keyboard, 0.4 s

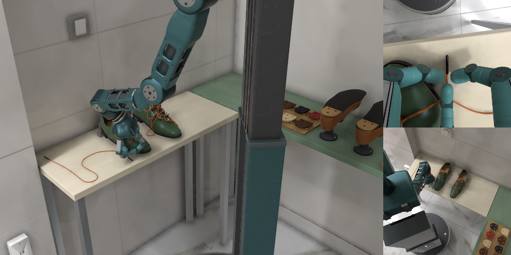R -248 918 1422, 1 100 1, -99 1 -12, 13, tips 0 -15 137, 13 7 137, -13 8 136. Base. Camera 934, -1 49 87, 100 1 0

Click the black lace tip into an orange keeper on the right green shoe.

> a3 f16 w3 k1 j1
